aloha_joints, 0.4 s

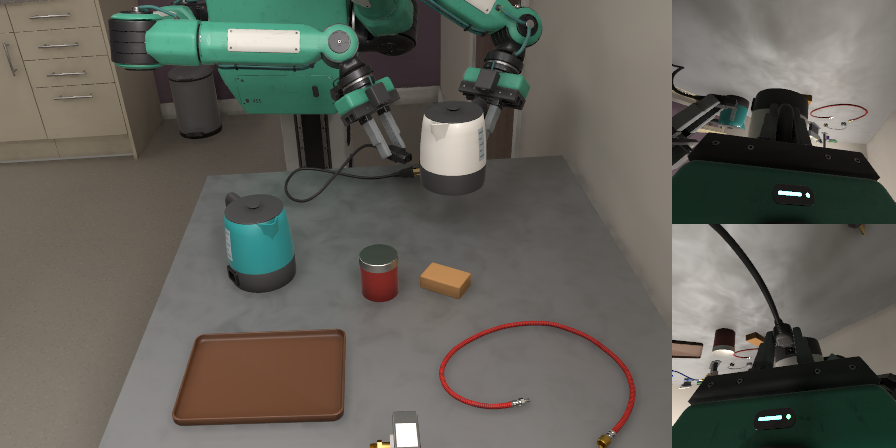R joints 103 -8 -93 94 -106 61 -123, 473 293 134, 32 48 -82, -80 59 3, 27. L joints 133 -10 116 127 93 84 42, 473 443 155, 58 -32 -75, 48 88 0, 18. Torso joints 544. Camera 1606 451 663, -83 -20 -51, -19 98 -8
[2.314, -0.175, 2.023, 2.210, 1.632, 1.462, 0.732, 0.16, 1.792, -0.143, -1.627, 1.640, -1.851, 1.063, -2.147, 0.24, 0.544]

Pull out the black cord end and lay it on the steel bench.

[2.315, -0.166, 2.023, 2.206, 1.635, 1.467, 0.728, 0.00, 1.793, -0.131, -1.627, 1.662, -1.851, 1.066, -2.138, 0.00, 0.544]
